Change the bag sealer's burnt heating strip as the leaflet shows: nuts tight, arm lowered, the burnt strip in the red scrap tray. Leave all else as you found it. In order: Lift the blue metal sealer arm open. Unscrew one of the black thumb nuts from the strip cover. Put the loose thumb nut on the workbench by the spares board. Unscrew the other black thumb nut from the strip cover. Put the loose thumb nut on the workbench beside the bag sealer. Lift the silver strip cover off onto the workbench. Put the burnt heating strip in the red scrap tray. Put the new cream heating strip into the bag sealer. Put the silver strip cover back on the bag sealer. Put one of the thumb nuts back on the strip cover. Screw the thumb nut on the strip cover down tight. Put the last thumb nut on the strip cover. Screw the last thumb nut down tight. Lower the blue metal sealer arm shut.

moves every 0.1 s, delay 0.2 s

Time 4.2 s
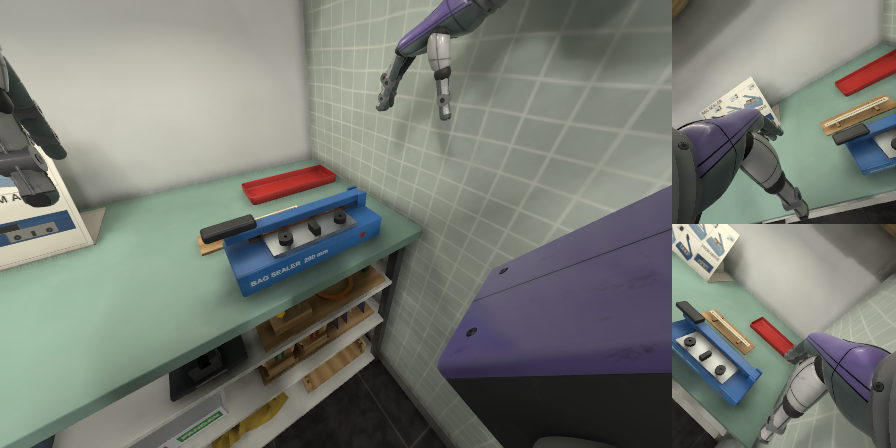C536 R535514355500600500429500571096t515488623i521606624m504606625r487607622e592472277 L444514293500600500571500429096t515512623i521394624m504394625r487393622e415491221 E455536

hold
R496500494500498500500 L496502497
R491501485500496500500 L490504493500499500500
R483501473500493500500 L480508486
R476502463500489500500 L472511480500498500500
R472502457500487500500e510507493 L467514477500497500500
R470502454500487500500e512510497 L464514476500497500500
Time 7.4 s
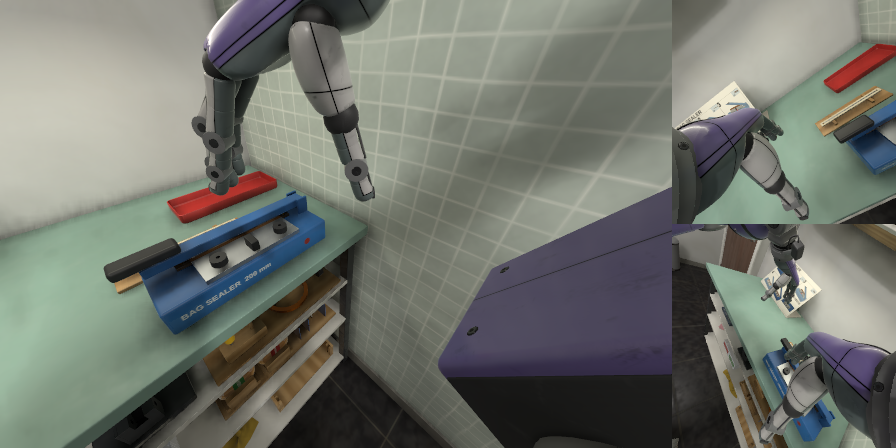C536 R494517291500600500401500514096t515488623i521606624m504606625r487607622e588468273 L418525275500600500575500434096t515512623i521394624m504394625r487393622e402504194 E455536

B502503423
B503503426
B503503431
B502503439
B501502449
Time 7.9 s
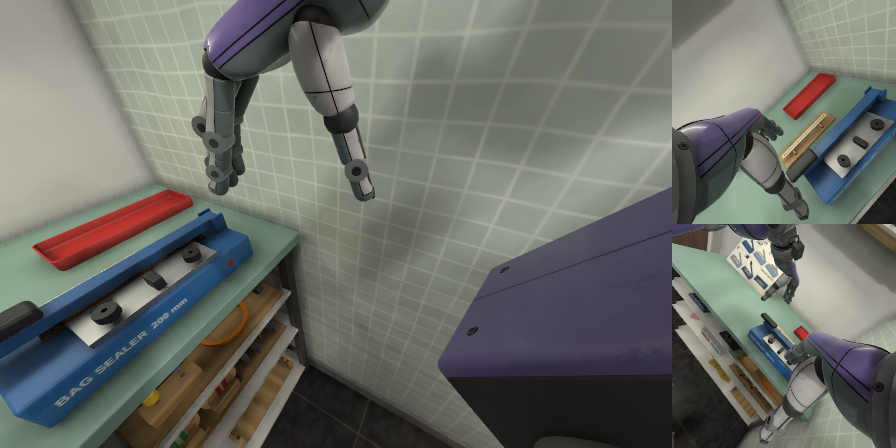C536 R494517291500600500401500514096t515488623i521606624m504606625r487607622e588468273 L418525275500600500575500434096t515512623i521394624m504394625r487393622e402504194 E455536

B501501461
B501501473
B501501485
hold
hold
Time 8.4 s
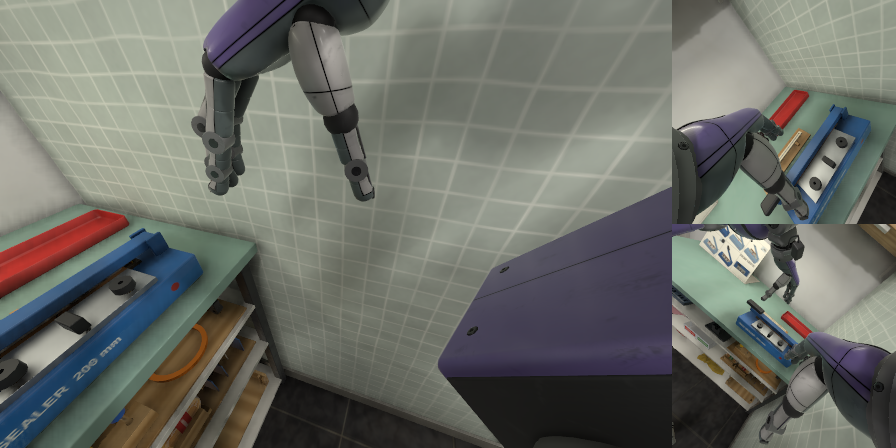C536 R494517291500600500401500514096t515488623i521606624m504606625r487607622e589468271 L418525275500600499575500434096t515512623i521394624m504394625r487393622e402504197 E455536

hold
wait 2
Li499500500m500508500r500502501
Li497500500m500530494r500525500
Li495500500m501553474r501555484
Li495500500m502552453r502560458
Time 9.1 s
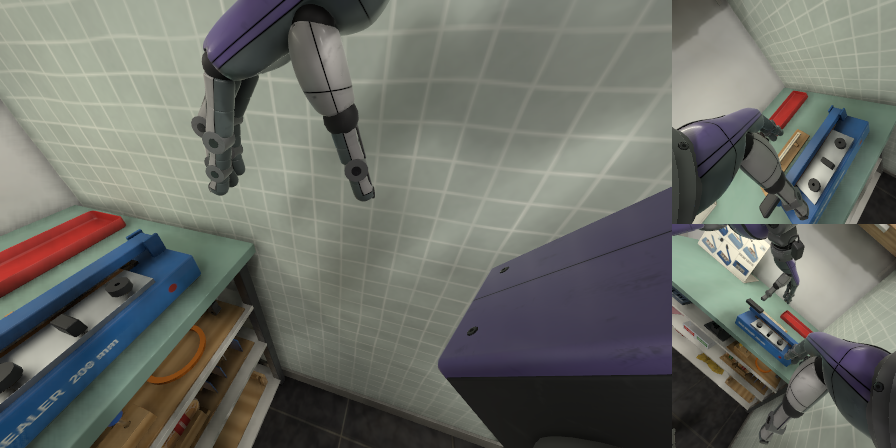C536 R494517291500600500401500514096t515488623i521606624m504606625r487607622e589468271 L418525275500600500575500434096t515512623i521394624m504399625r488395622e402504197 E455536

Lm502531457r502539446
Lr501512463
Lr501502484
Lm500500498r501500495
Lm500500499
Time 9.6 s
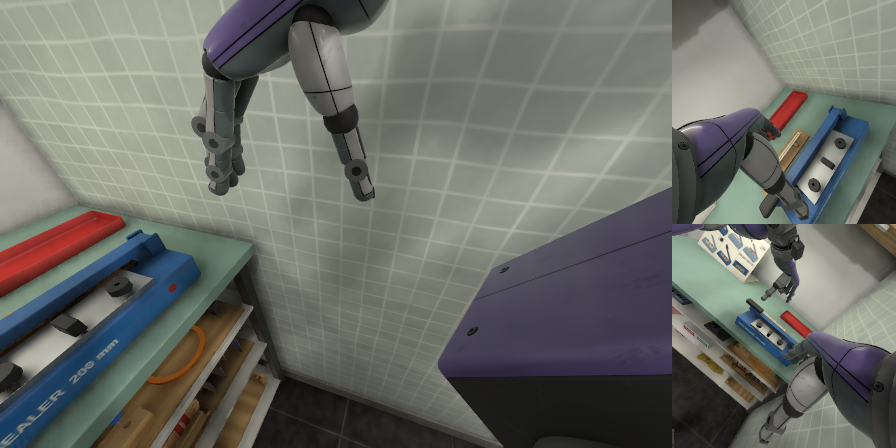C536 R494517291500600500401500514096t515488623i521606624m504606625r487607622e589468271 L418525275500600500575500434071t515512623i515395624m506456576r489459569e402504197 E455536

hold
hold
L495503494501497499500t500498501i500506502
L489507487503494499500t500493502i500513502
L481512478505491498500t500488501i500516501
L476515472506488497500t500487501i500512500
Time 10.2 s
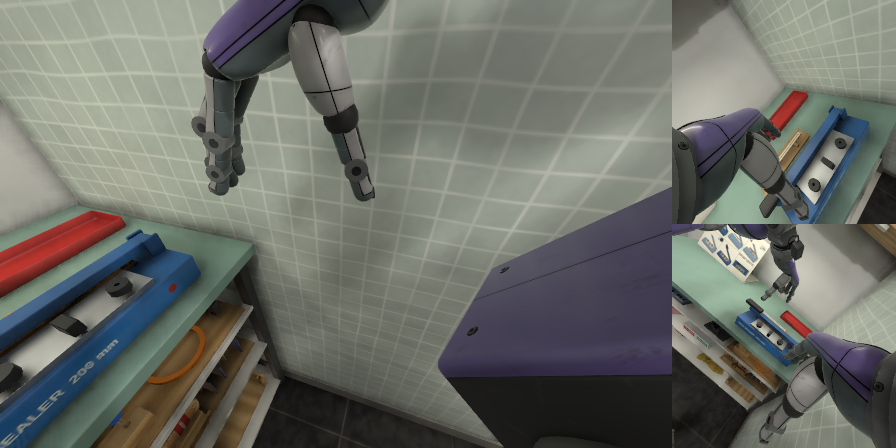C536 R494517291500600500401500514096t515488623i521606624m504606625r487607622e589468271 L418525274501600500576500435071t515512623i515396624m506457575r490460566e402504196 E455536

L472517468507486496500t500490500i500509500
L471517467507485496500i500511500
L470518466507485496500t500497498i500511500e503518452
L472519467506486496500t500492499i500504499
L477524473505488497500t500489500i500503500
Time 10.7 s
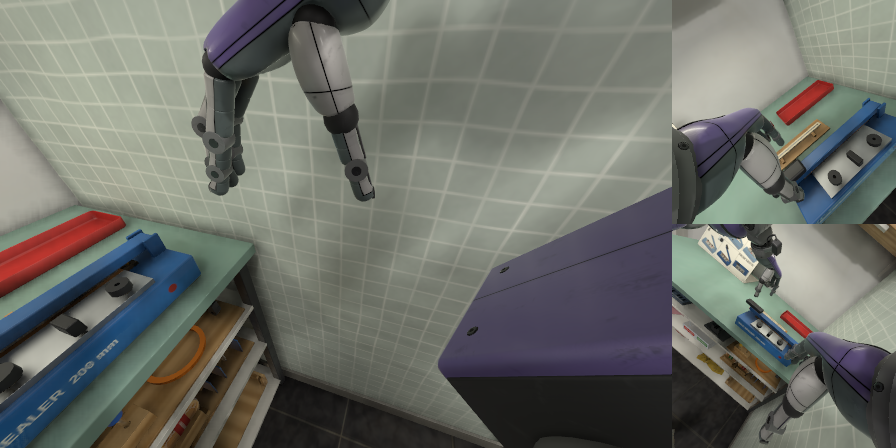C536 R494517291500600500401500514096t515488623i521606624m504606625r487607622e590468271 L406533260505599512588502453045t515496625i515416626m506457575r490460566e399514177 E455536

L482528481505490497500t500498500
L490525491503494499500t500498500i500507500m500500499r500500499
L497517499i500501500r499500500
L501508502t500495500
L501503501t500495500m500500501
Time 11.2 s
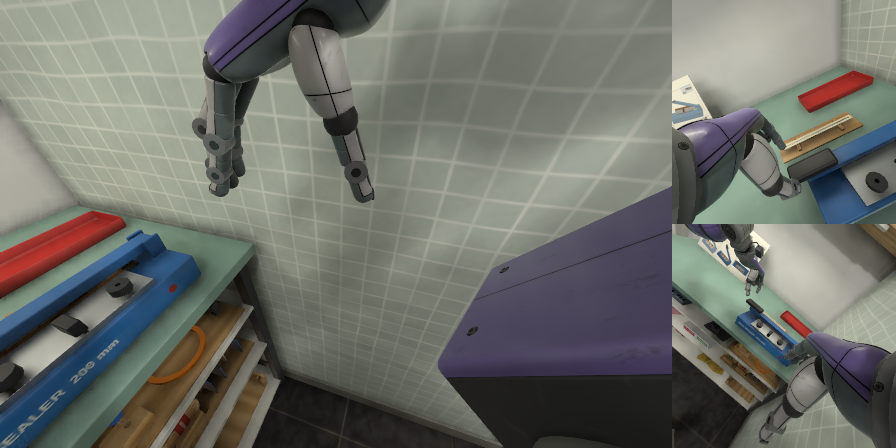C536 R494517291500600500401500514096t515488623i521606624m504606625r487607622e589468271 L395545249507597523596500471034t515489624i515424625m506457574r490460566e403522160 E455536

Lt500498500i500501500
Lt500495499i500506499m500500499r501500499
L500502501t500499500i500501500m500499500r501500500
L501510502t500499500i500498500m500499500
L502518504500500499500t500499500i500501500m500500501
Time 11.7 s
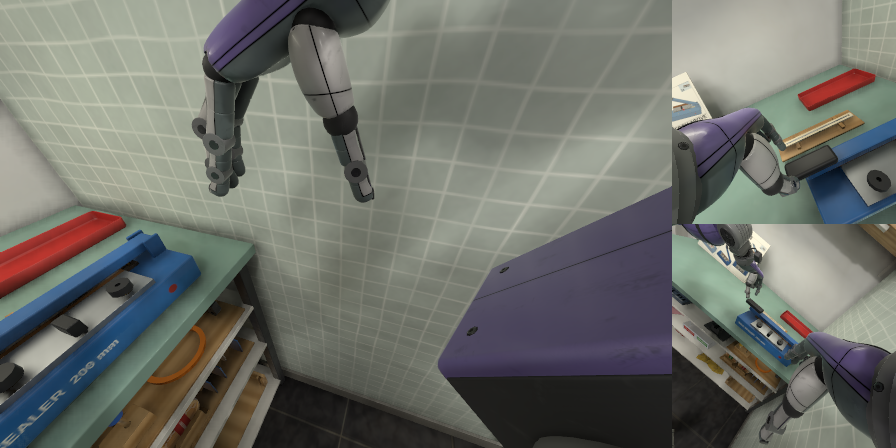C536 R494517291500600500401500514096t515488623i521606624m504606625r487607622e589468271 L395547249506597523596501471028t515484624i515426625m506457574r490460566e402523160 E455536

L501519504t500492500i500508500
L501516503t500488500i500511500
L501509502t500489500i500510500
Lt500499500i500502500
L500501500t500498499i500504499m500500499
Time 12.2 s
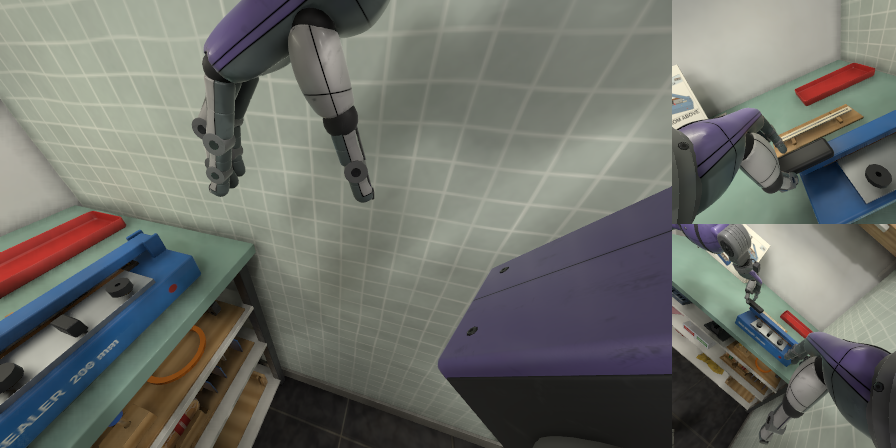C536 R494517291500600500401500514096t515488623i521606624m504606625r487607622e589468271 L396555251507597522596500471018t515477624i515432625m506456574r490460566e402525160 E455536

L500500500t501494498i502508497m500500497r500500497
L500491501501500500500t501489498i502512497
L501478502502500499500m500500497
Re500501500 L502463505504500499500t501489498m500500497r500500497e499486506
L503454509505500499500m500500497e498483511
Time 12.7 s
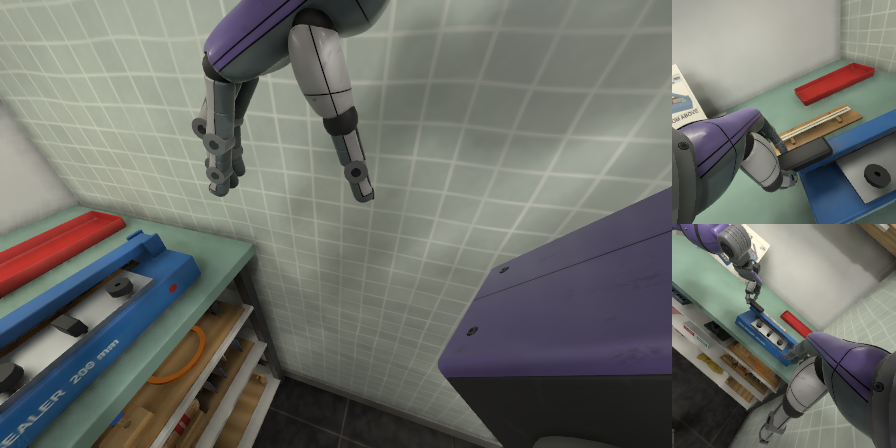C536 R494517291500600500401500514096t515488623i521606624m504606625r487607622e589468271 L396553251507597523596500472016t515476624i516434625m506456572r490460563e402525160 E455536

L504449513506500499500m500500497r500500497e497482515
L505447516507500498500m500500497r500500497e497480520
L506449520506500498500
L507452523506500498500m500500497r500499497
L508454527506500498500
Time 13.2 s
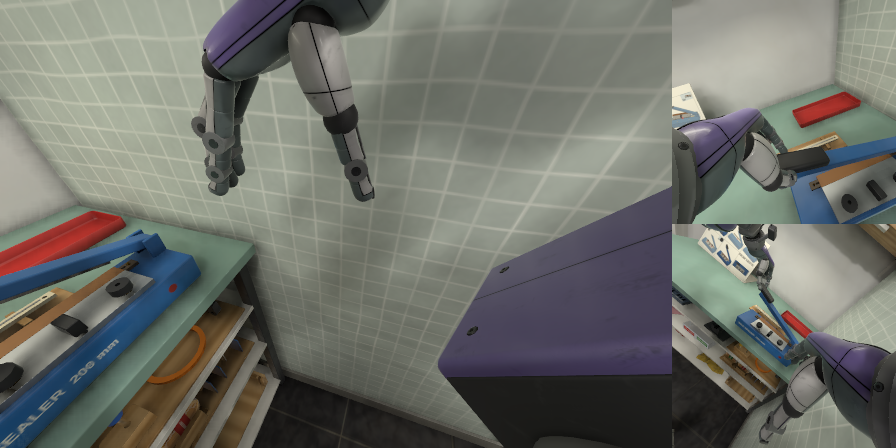C536 R494517291500600500401500514096t515488623i521606624m504606625r487607622e589468271 L398529257510594533596500472016t515476624i516433625m507456567r490460559e401517167 E455536

L508456530507500498500m500500497
L510457533507500499500m500499498r499499499e504476534
L511460536507500499500e507475534
L511464538506500499500
L512466541507500498500
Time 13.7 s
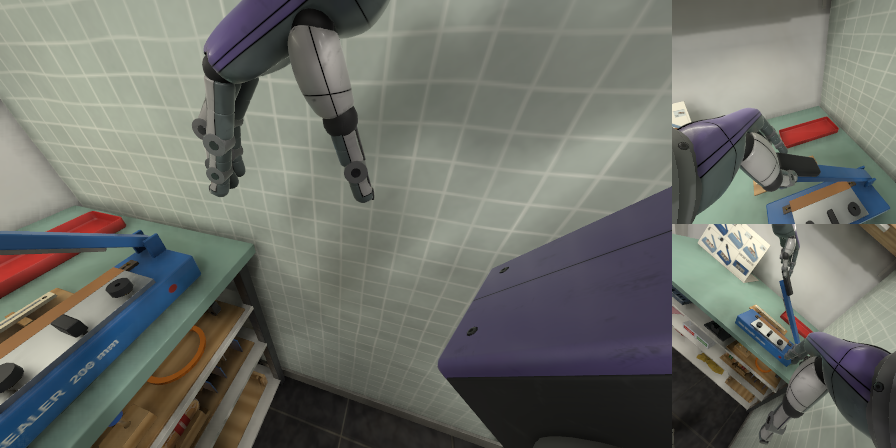C536 R494517291500600500401500514096t515488623i521606624m504606625r487607622e589468271 L402505273513590543596500472016t515476624i516434625m507456563r490458556e401506184 E455536

L513470543507500498500
L513474545507500499500
L514478547507500499500
L515481549507499499500e519486537
L515485550507499498500e521487536
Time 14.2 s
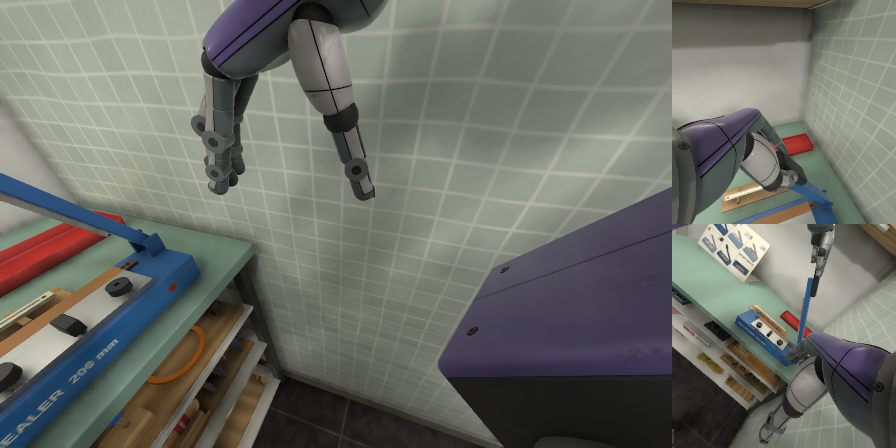C536 R494517291500600500401500514096t515488623i521606624m504606625r487607622e589468271 L409489295516584552596500471016t515476624i516434625m507455563r489458556e407495204 E455536

L514490550507500498500
L514494550507500499500
L515498551507500499500
L515502550507500499500
L514505547507500498500
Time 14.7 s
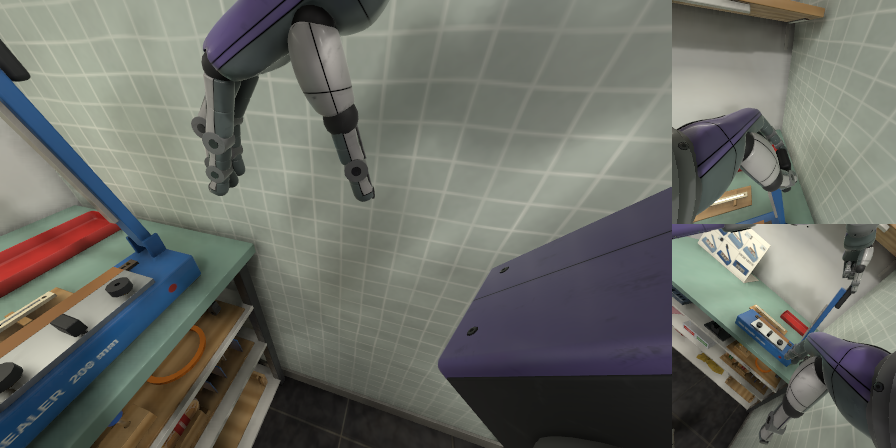C536 R494517291501600500401500514096t515488623i521606624m504606625r487607622e589468271 L417483322518577561596500472016t515476624i516434625m507455563r489458556e418490224 E455536

L512507540506499499500
L509507532505499499500
L507506524
L504505517502500499500t502489497r500499499
L502503509502500500500
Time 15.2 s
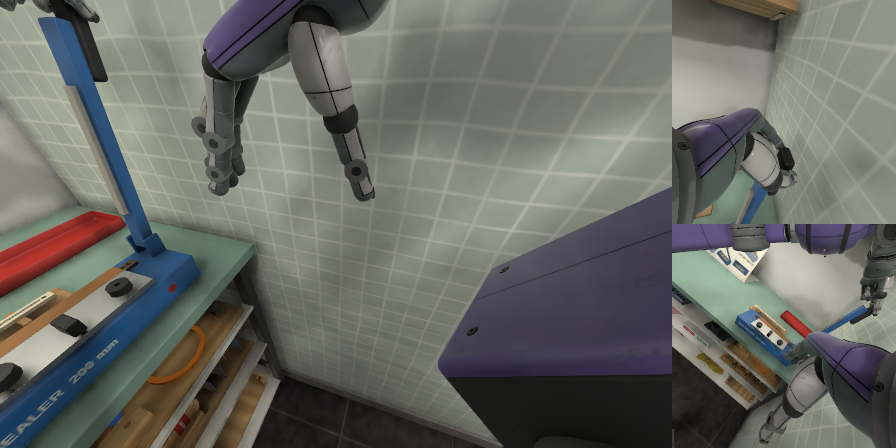C536 R494517291500600500401500514096t515488623i521606624m504606625r487607622e589468271 L423485343520571568596500472016t515476624i516434625m507455563r489458556e429492239 E455536

hold
hold
hold
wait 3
L499499499e500496498
hold
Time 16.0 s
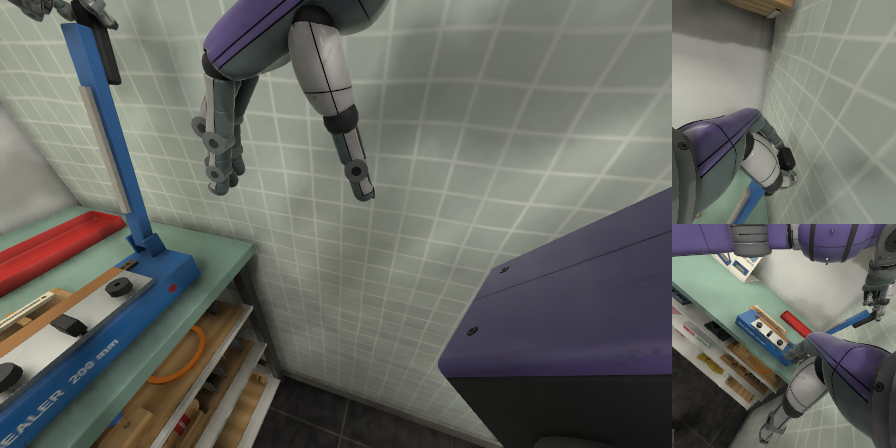C536 R494517291500600500401500514096t515488623i521606624m504606625r487607622e589468271 L424486347520570569596500472016t515476624i516434625m507455563r489457555e432493242 E455536

hold
hold
E502500
E516500
E542501
E575501
